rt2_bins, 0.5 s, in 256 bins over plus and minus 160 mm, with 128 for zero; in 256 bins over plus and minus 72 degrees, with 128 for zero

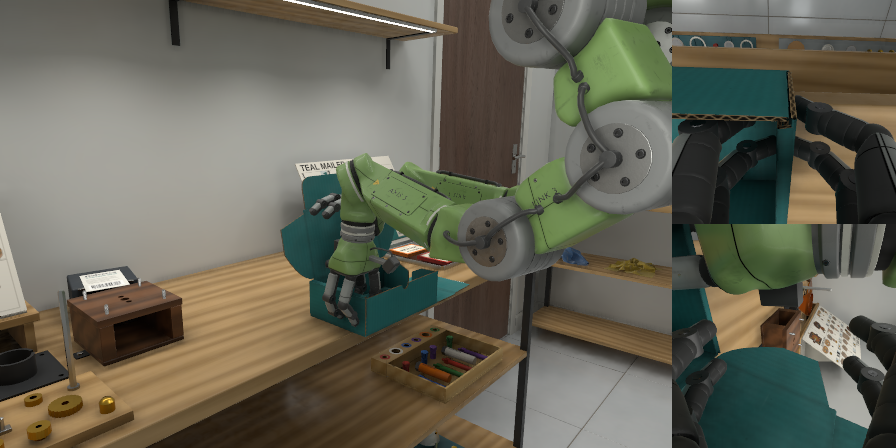R 519 105 161, 8 94 -34, -2 35 94, 103, tips 18 -60 146, 18 59 147, -18 59 147, -18 -59 147. L 449 123 30, 9 0 -100, 0 100 0, 3, tips 18 9 143, 18 -9 142, -18 -10 143, -18 9 142. Base. Camera -120 741 377, 69 -70 -20, -72 -70 -1

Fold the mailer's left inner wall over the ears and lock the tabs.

0 130 157 103 128 128 128 75 128 132 128 128 124 127 128 124 127 128 133 127 128 128 128 128 128 128 255 128 128 128 128 128 128 128 128 128 128 128 128 128 128 128
